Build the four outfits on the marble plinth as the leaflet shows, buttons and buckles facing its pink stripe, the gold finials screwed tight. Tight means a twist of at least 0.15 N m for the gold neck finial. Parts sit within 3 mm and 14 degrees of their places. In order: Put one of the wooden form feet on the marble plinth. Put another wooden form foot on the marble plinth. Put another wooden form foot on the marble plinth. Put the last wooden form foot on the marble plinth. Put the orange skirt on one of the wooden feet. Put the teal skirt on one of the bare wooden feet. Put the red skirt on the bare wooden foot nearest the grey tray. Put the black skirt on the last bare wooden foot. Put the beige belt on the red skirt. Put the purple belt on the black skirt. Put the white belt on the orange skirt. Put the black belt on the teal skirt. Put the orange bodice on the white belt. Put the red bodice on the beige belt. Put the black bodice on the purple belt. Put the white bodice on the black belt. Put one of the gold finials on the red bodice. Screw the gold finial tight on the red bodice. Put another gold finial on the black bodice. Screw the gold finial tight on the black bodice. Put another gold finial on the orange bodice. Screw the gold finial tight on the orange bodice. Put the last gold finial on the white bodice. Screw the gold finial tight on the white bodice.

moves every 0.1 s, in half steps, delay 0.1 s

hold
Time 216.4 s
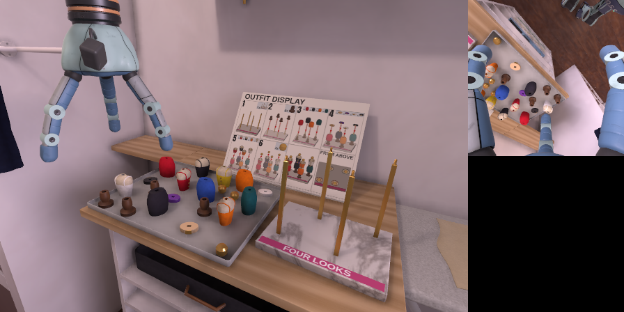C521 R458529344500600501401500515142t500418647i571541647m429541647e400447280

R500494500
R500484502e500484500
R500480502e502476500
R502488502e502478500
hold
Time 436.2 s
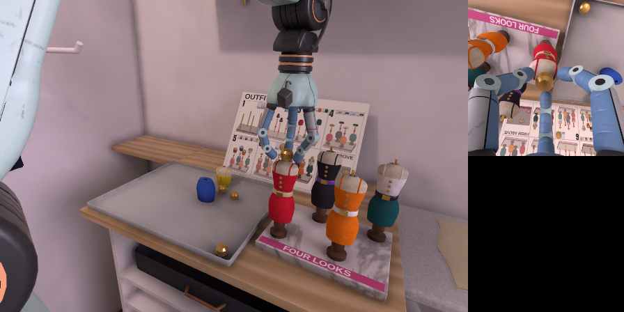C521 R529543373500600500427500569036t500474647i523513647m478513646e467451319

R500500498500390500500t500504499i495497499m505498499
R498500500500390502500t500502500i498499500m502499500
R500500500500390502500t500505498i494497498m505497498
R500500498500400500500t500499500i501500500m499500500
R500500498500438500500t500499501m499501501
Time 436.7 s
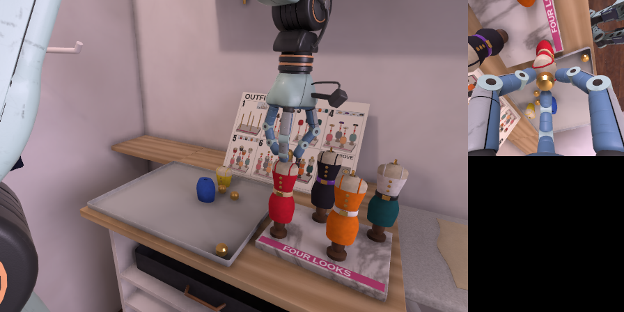C521 R529543373500600499404500472028t500477645i519511646m481511645e467451319

hold
Ri501501501
R500500500500500500500t500505500i497499501m504498500
Rt500506500m504497500
Rt500506500i496497500m504497500
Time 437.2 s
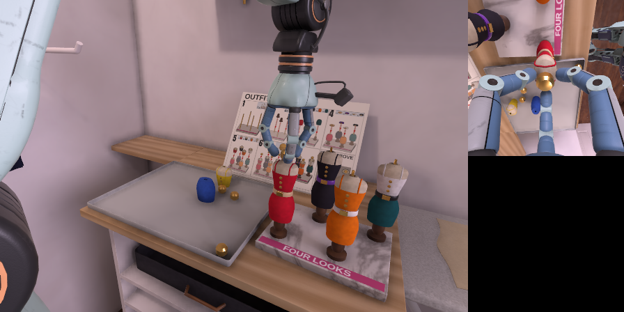C521 R529543373500600499411500455029t500478647i520511647m481511647e467450319

Rt500501500i495497500m504497500
R500500500i495497500m504498500
Ri499500500m505497500
Rt500507497i494497497m506497497
Rt500513495i488493493m511494493
Rm511494493
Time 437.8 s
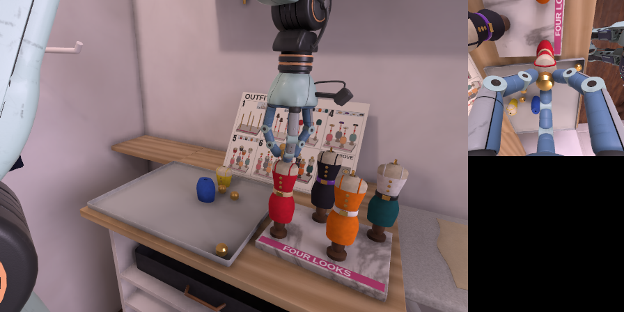C521 R529543373500600499411500455021t500480647i516509647m485508647e467450319

hold
Rt500510496i489492494
hold
Rm511493494
R500500500500508500500
R500500500500546500500t500511495i488491493m512493493
R500500500500586500500
R500500500500606498500t500512495i486491492m513492493
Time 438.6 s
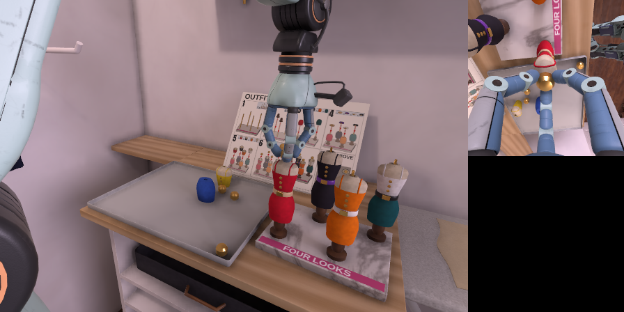C521 R529543373500600499405500469020t500481647i515509647m486509646e467451319

R500498500500610498500t500513494i484491491m514491492
R500498500500610498500t500514493i484490490m514490491
R500500500500610500500
R500500500500610500500t500514494
R500498500500610498500
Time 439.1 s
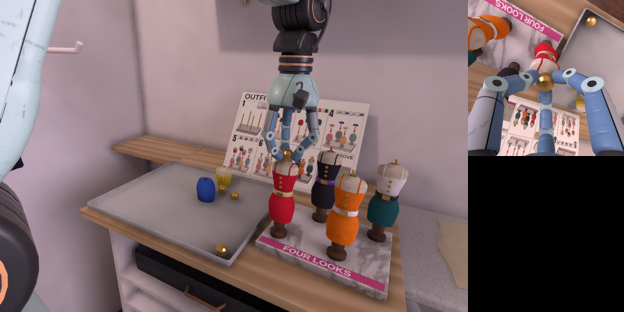C521 R529544373500600499424501565019t500481647i515509646m486508646e467451319

R500498500500610498500
R500498500500610500500
R500498500500610500500
R500498500500610498500
R500498500500610498500
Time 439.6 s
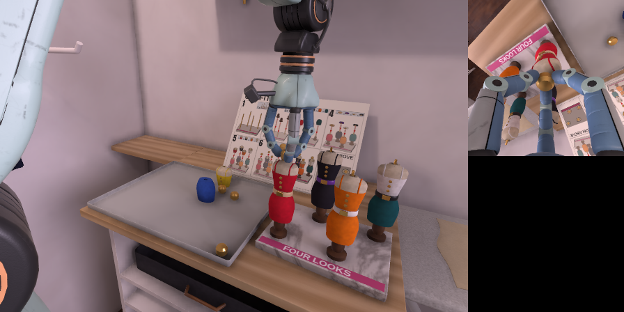C521 R529544373500600499517501598019t500481647i515509646m486508646e467451320

R500500500500610498500
R500500500500610498500
R500498500500610498500
R500498500500612498500
R500498500500612498500
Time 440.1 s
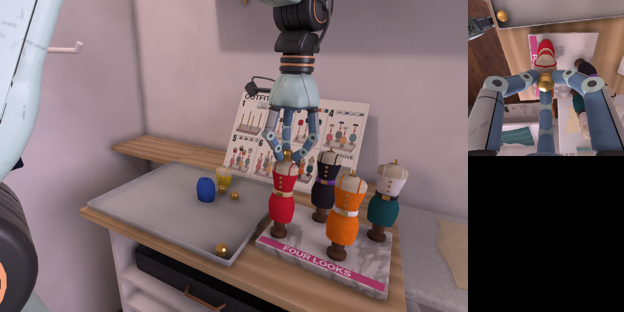C521 R529544373500600499593500536019t500481647i515509646m486508646e467451320

R498498500502610498500
R498498500502608498500
R500498500500610500500
R500500500500610500500
R500498500500610498500
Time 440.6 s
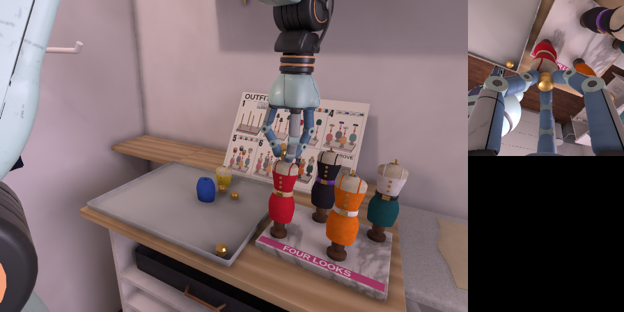C521 R529544372500600500577500437019t500482647i515509646m486509646e467451319

R498498500498610498500
R498500500498610498500
R500500500500610498500
R500498500500610498500
R500498500500602500500
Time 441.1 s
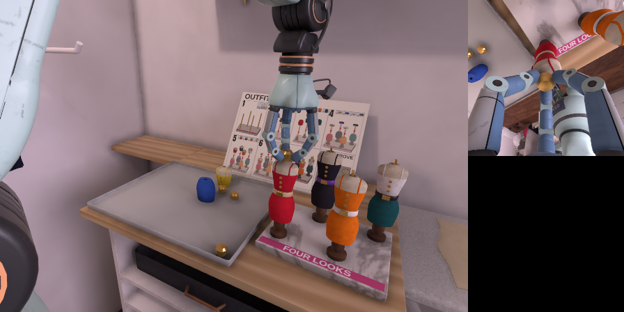C521 R529544372501600500484500401019t500482647i515509646m486509646e467450319

R500500500500564500500
hold
R500498500i485489491m514489491
hold
hold
hold
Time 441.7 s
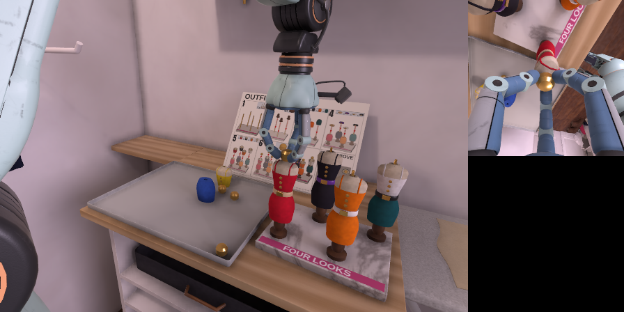C521 R529544373500600500440500420019t500482647i515509646m486508646e467450319

R500498500
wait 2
Rt500507497i492494496m507495496
Rt500499500i499500500m501500500
Rt500498500i502501500m498501500
R500498500t500496500i503502500m496502500
Rt500496499i504502499
Rt500497500
Ri502501500m498501500
Rm498501500
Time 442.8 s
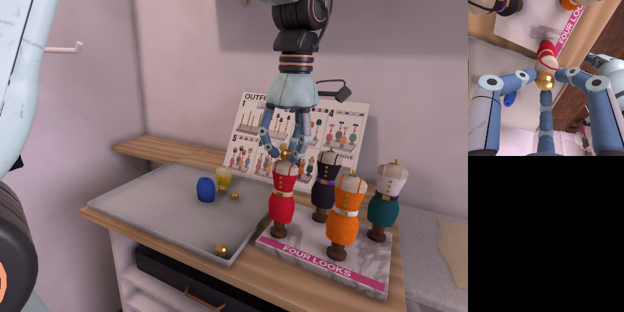C521 R529543373500600500440500420030t500476647i520512646m481511646e466450319

R500500500500478500500t500498500i503501501m497502501
R500500500500434502500m497502500
R502500500500404502500i502501500
R502500500500394500500
R502500498500394500500
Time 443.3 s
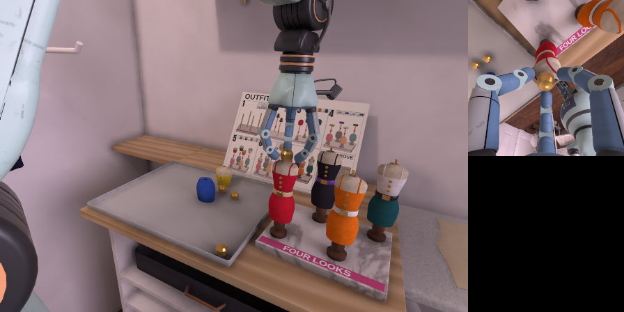C521 R529543373500600500488500401035t500474647i522513647m478513646e467451319

R502500500500392502500
R502500500500392502500
R500500500500394500500
R500500500500394500500
R500500502500394502500
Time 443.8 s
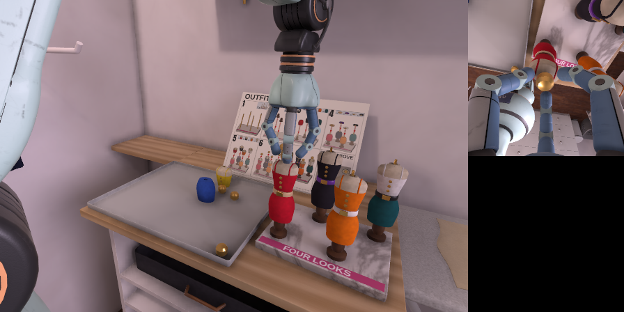C521 R529543373501600499578499438036t500474647i522513646m478513646e467451319

R500500502500394502500
R500500502500394502500
R500500502500392502500
R500500502500392502500
R500500500500394502500
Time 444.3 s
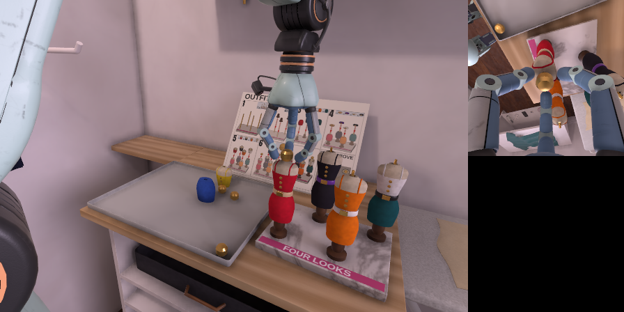C521 R529543373500600499594500534036t500474647i522513646m478513646e467451320

R500500500500394502500
R500500500500392502500
R498500500500394500500
R498500500500394500500
R498500502500392502500
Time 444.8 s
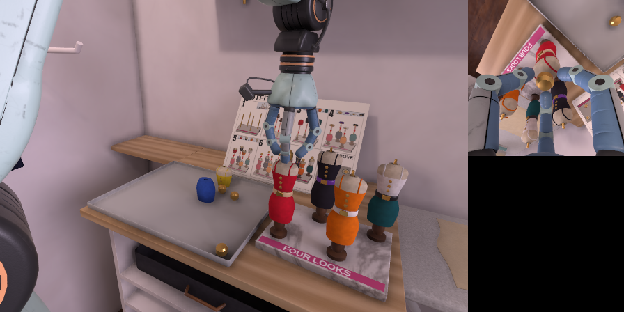C521 R529543373501600499522500598036t500474647i522513646m478513646e467451320

R500500502500394502500
R500500500500392502500
R498500498500392502500
R498500498500392500500
R500500498502394500500t500503499i497498499m502498499
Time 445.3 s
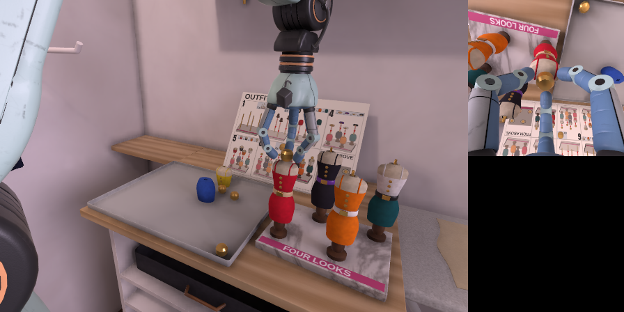C521 R529543373500600499429501570036t500474647i522513646m478513646e467451320

R500500500500394502500t500508497i492495497m508495497
R500500500500394502500t500503499i497498499m503498499
R500500500500394500500t500506498i492496497m508496497
R500498498500416500500t500497502i503502502m497502502
R500498500500460500500i504502502
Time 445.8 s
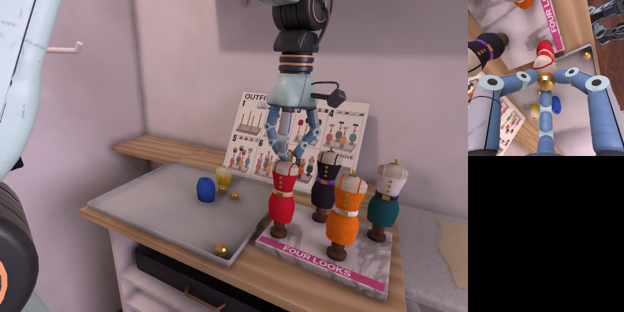C521 R529543373500600499402500479023t500480645i516510645m484509644e467451319

R500500500t500496502m495503503
Rt500498500m498501501
Rt500506500i496498500m504498500
Rt500506500
Rt500505500m505497500
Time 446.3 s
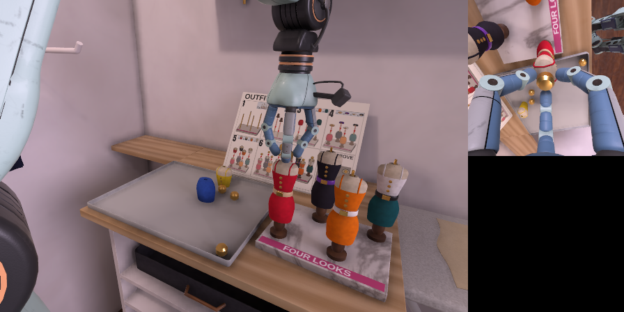C521 R529543373500600499405500470027t500479647i519511647m481511647e467450319

Rt500500499i496497500m504497500
Ri496497500m504497500
Rt500506498i495497498m505497498
Rt500515494i486492491m515492491
Rt500522490i477487484m524487484
Rt500523488i475486482m525485482
hold
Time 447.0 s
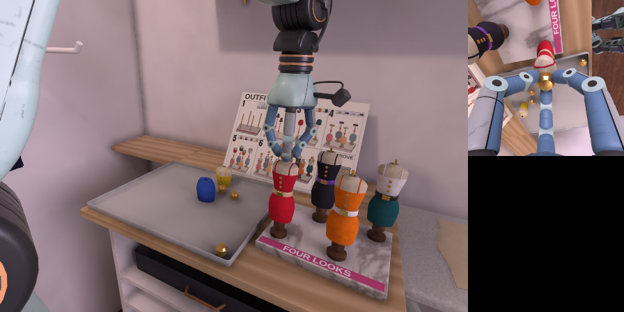C521 R529543373500600500405500470018t500482646i515509646m486509646e467450319

Ri476486483
Rt500521489
hold
R500498500500522500500
R500498502500562500500
R500500502500590500500
R500500502500596500500
R500498502500598498500
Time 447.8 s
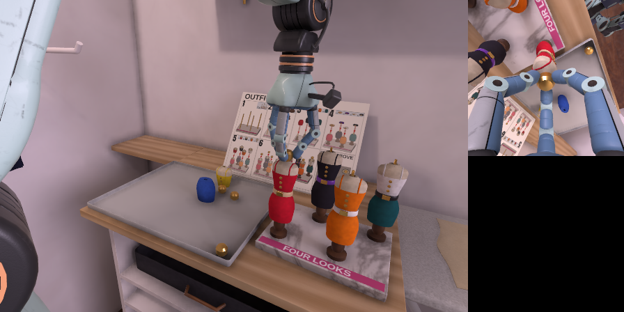C521 R529543373500600500400500509018t500482646i515508646m486509646e467451319

R500498502500598498500
R500500502500598500500
R500500502500598500500m523483483
R500498502500598500500
R500498502500598500500
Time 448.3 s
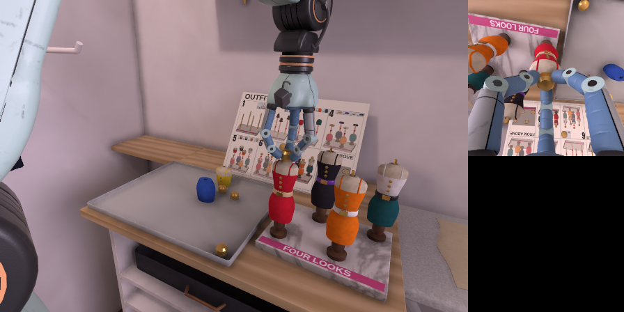C521 R529543373500600500448501585018t500482646i515508646m486509646e467451319

R500500502500596500500
R500500502500598498500
R502498502500598498500
R502498502500598500500
R502500502500598500500i476488484
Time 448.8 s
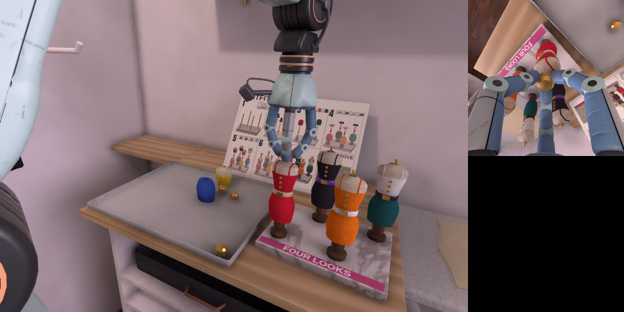C521 R529543373501600499536500593018t500482646i515508646m486508646e467451320

R500500500500600498500
R500498500500586498500
R502498502500558500500
R502500502502540500500
R500498502502536498500
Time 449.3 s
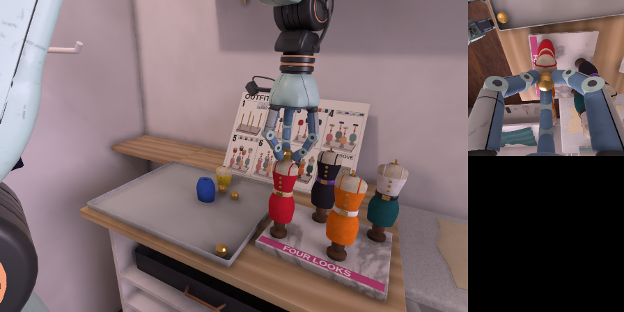C521 R529543373500600499592501540018t500482647i515508646m486509646e467451320

R500498502500534498500
R502500502500534500500
R502498502500530500500m523482482
R500498502500520498500
R500500502500514498500
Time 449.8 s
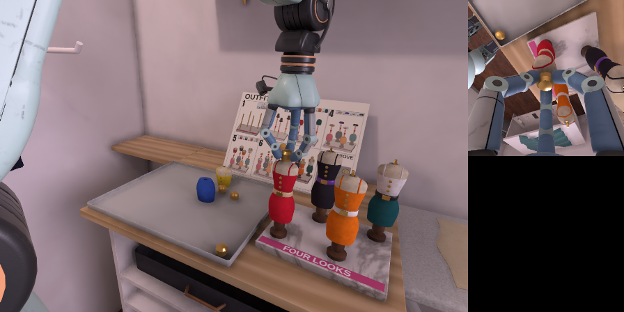C521 R529543373500600500600500509018t500482646i515508646m486509646e467451320

R502498502500512500500
R502498502500510500500
R500500502500510500500
R500498502500512498500i475490484
R502498502500512498500
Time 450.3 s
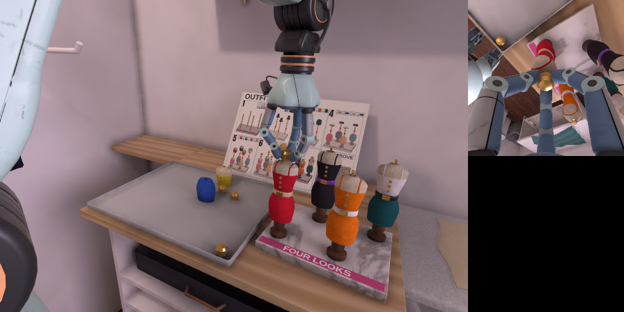C521 R529544373500600499600500497018t500482646i516507646m486508646e467451320

R502500502500512500500
R502498502500512500500
R502498502500512500500
R502500502500510500500
R502500502500510498500
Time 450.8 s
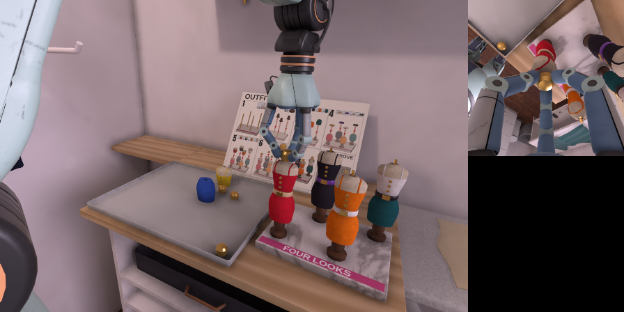C521 R529543373500600499599500486018t500482646i515507646m486508646e467451320

R502498502500512498500
R502498502500512500500m522481482
R502500502500512500500
R502500502500512498500
R502498502500512498500i474491484
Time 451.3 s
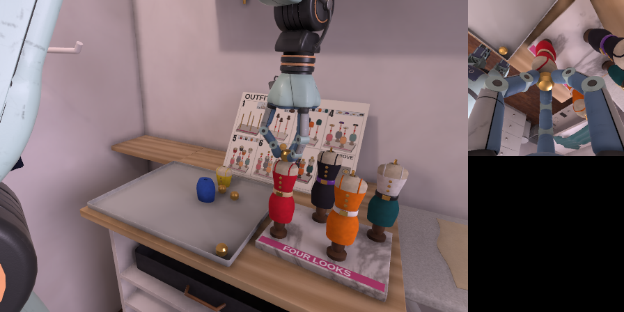C521 R529544373500600499597500476018t500482646i515507645m485508646e467451320

R502498502500512500500
R502500502500512500500
R502500502500512500500
R502498502500510498500
R502498502500510498500
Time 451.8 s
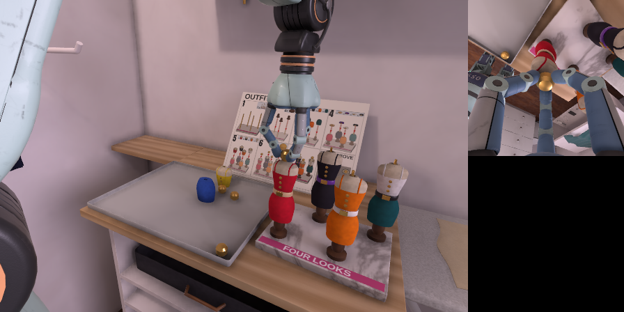C521 R529544373500600499594500465018t500482646i515508646m485508646e467451320

R500500500500500500500
hold
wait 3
Rt500519490i477490487m522484484
Rt500509496i489496495m510492494
Rt500499500i500501500m499500500
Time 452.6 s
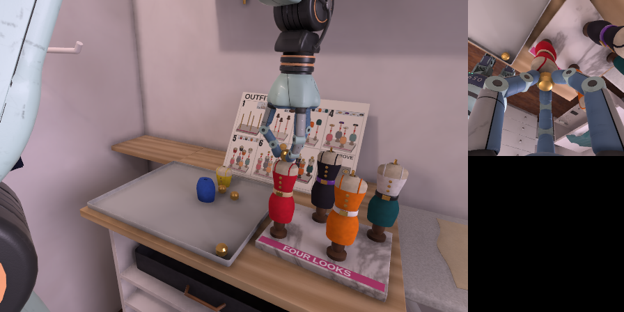C521 R529544373500600499593500464019t500482646i515508646m485508646e467451319

Rt500497500i502501500m498501500
Rt500496500i503502500m496501500
Rt500492500i507505500m492504500
hold
Rt500496500i504503500m495503500
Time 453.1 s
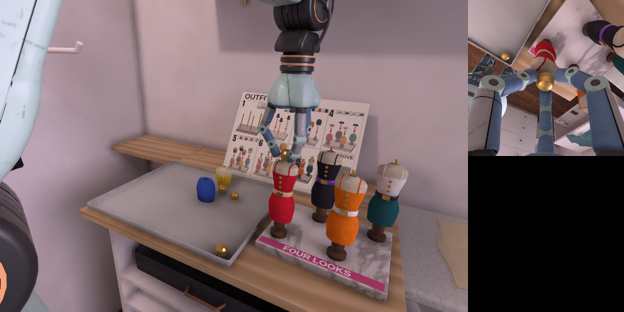C521 R529543373500600499593500463029t500477647i519510646m481510646e467451319

hold
Rm500501500
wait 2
R500478504500494500500
R496454508500488500500
R487448521500472500500
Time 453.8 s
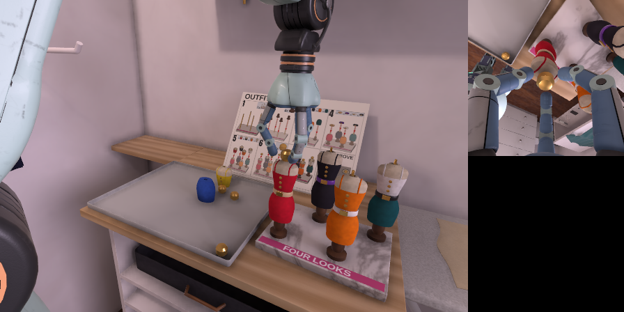C521 R529542373500600499594500465038t500473647i523513646m477514647e467451319

R480458537500456502500
R473482551500442502500
R469506556500432500500
R469524556500428500500
R469536552502426502500
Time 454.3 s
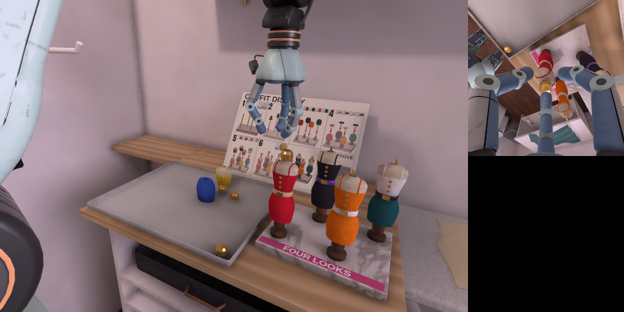C521 R523534383500600499600500509038t500473647i523513646m477514647e465451322

R471544550502426502500
R473546549502426502500
R473548547500426502500
R473550545502426500500
R474550543502426500500
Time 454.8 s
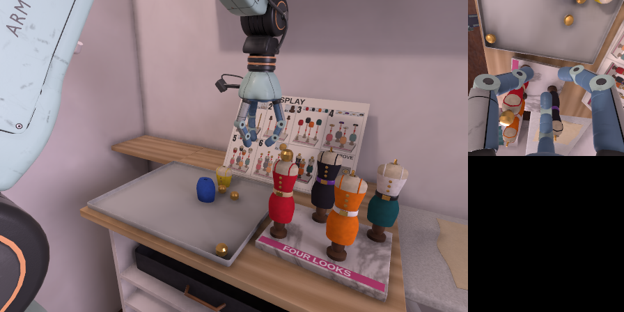C521 R515546397500600499570501571038t500473647i523513646m477514647e467455331

R476552541502426502500
R478554541502426502500
R478558541502428500500
R476564541502440500500
R476568541500454500500
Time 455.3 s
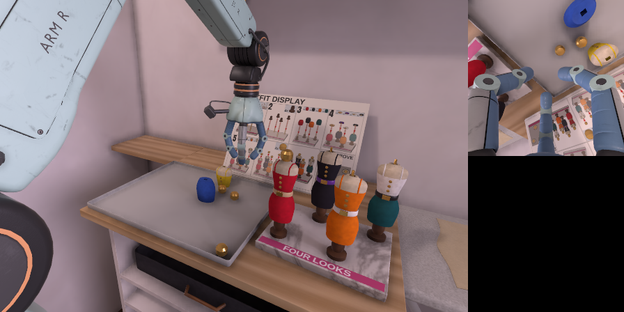C521 R509561409500600500508500600038t500473647i523513646m477514647e468461340

R484556527500474500500
R493540512
R498522502502498500500
hold
hold
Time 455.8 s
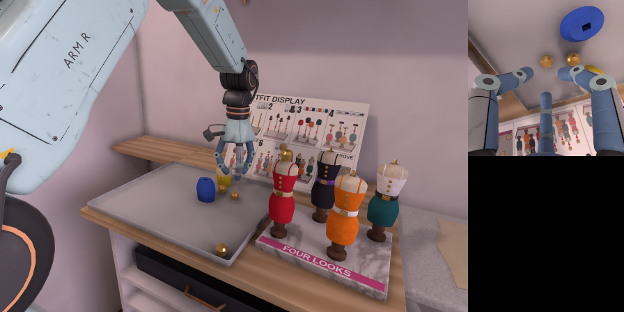C521 R505574415500600500485500599038t500473647i523513646m477514647e470467348

hold
R500522500
R500548500
R500564500
R500566500t500503500i498499500m503498500
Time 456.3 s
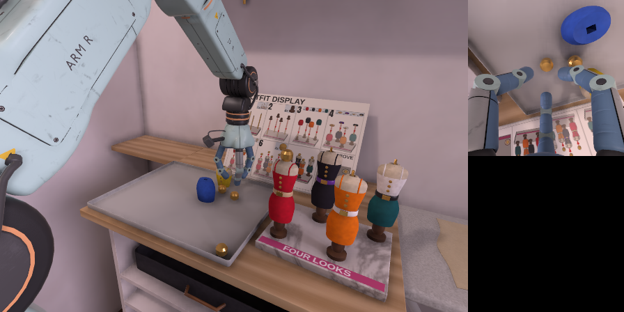C521 R505579415500600500485500599038t500473647i523513646m477514647e471469350

R500552500t500504499i497498499m504497499
R500536500t500503500i498499501m502498500
R500518500t500503499i497498499m503498499
Rt500499500i501501500m499500500
Rt500499500i500500501m500501500
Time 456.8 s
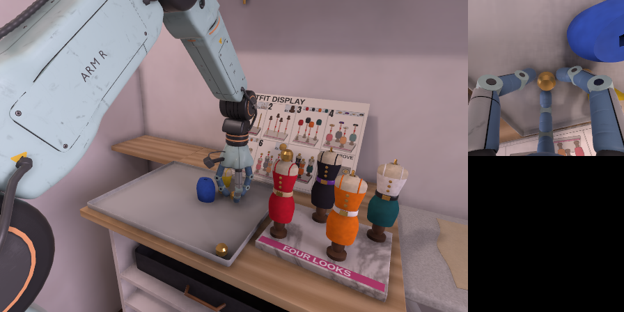C521 R505591415500600500485500599031t500477646i521512646m480512646e473474354

Rt500503501i497499501m503498501
Ri497498501m503498501
Rt500505500i495497500m504498500
Rt500506500i495497500m505497500
Ri495497500m505497500
Rt500500499i499499499m502499500
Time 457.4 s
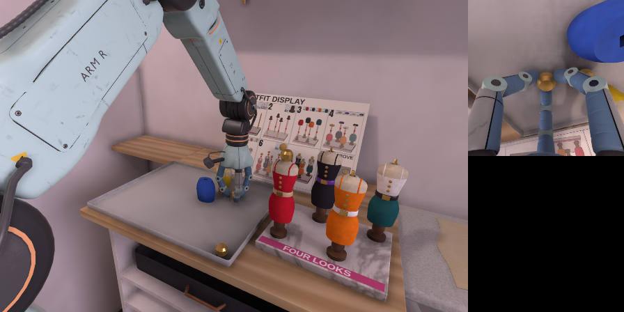C521 R505591415500600500485500599023t500481647i517510647m483510647e473474354

Rt500504498i494496497m504498497
Rt500508496i490494494m508495495
Rt500510496i487493494m511494494
Ri488493494
Rt500506497i492494496m507496496
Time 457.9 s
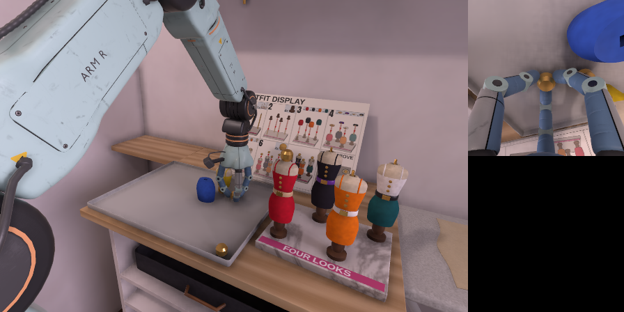C521 R505591415500600500485500599020t500482647i516510647m485509646e473474354

hold
hold
R502480498
R506456496500498500500
R521434489500484500500
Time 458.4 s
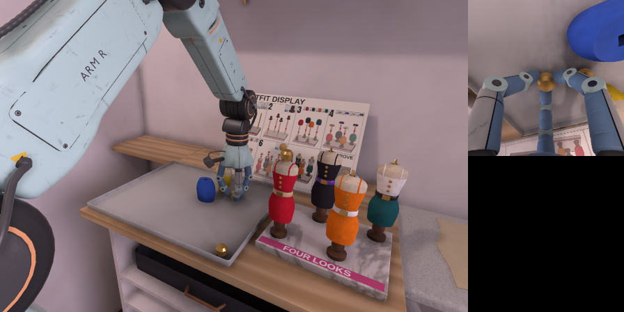C521 R505589415500600500485500599020t500482646i516509647m485508646e473473353

R537424480500468500500
R549424475500450500500
R554432473500436500500t500508497i491494495m508496496
R556436471500432500500t500509497i490493495m509496496
R558438469498430500500t500509496i489492494m511495495
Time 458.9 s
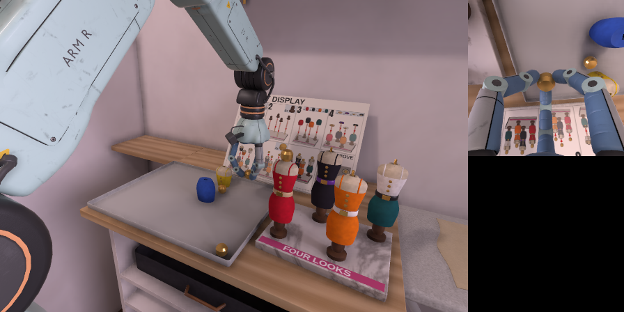C521 R515570409500600501451499587020t500482646i516509647m485508646e473466345

R558440471498430500500t500509496
R558444469500432500500
R560446469500432500500
R562444467500430500500
R562446467498430500500
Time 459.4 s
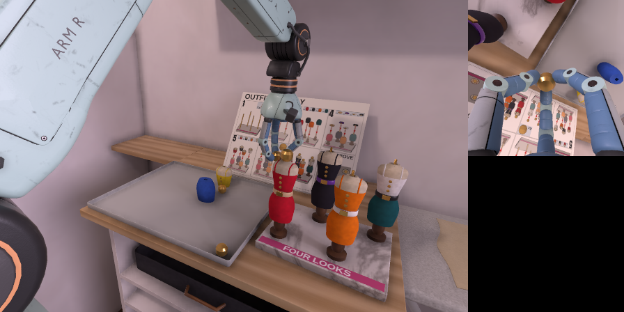C521 R531554401500600501408500539020t500482646i516509647m485509646e477463338

R564448468498430500500
R568450468500434500500
R568452466500442500500
R562464467500460500500
R552478473500478500500
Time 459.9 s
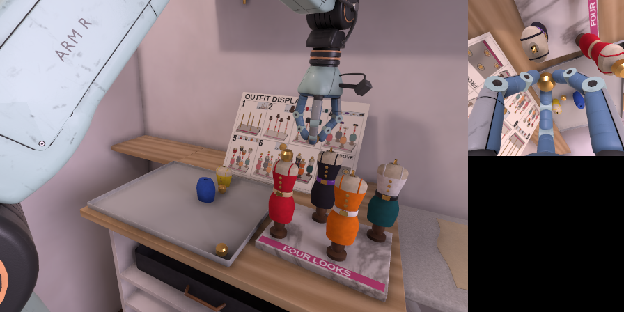C521 R549539392500600500402500478020t500482646i516509647m485509646e485464334

R531500484
R512516493m510494496
R502516500
hold
hold
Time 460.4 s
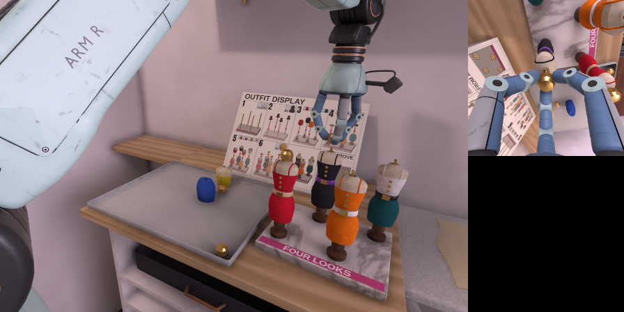C521 R557539388500600500405500468020t500482646i516509647m485509646e489467334

hold
Rt500506497i492494496m506496496
hold
Rt500507497m507496497
R500502500m507497497
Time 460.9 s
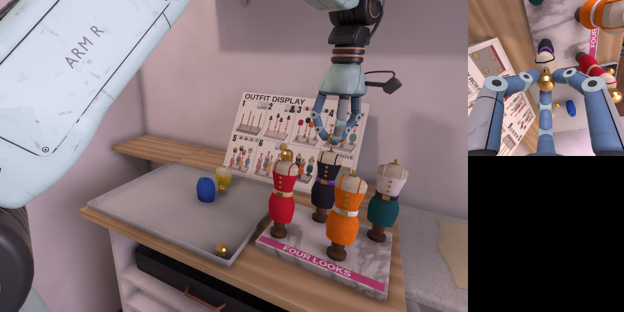C521 R557539388500600500405500469020t500481646i516509647m485508646e489467334

hold
hold
hold
R498502500
R498506500
R498508500
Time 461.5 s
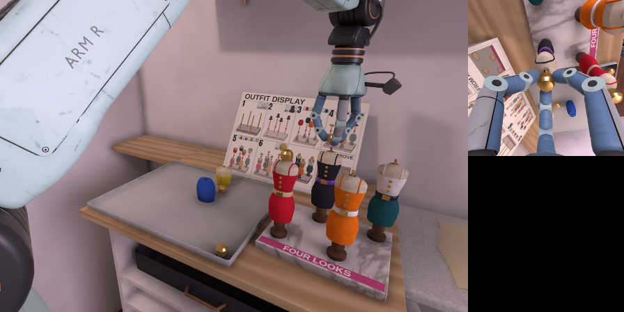C521 R557540388500600500405500469020t500482646i516509647m485509646e489467334

R500508500
R500510500m508496497
R500510500t500508497i492493496
R500510500
R500510500m508495496
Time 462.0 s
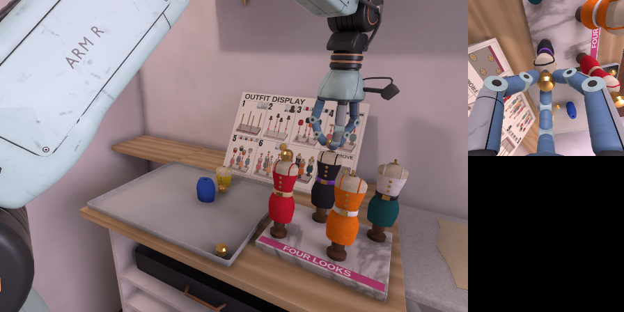C521 R557542388500600500405500469020t500482646i516509647m485509646e489467334

R500508500
hold
Ri489493495
R500500500t500510496i488493494m509494495
hold
hold
Rt500509496
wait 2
R500500500500544500500i490493495m508495496
R500500502498590500500i489492494m509494495
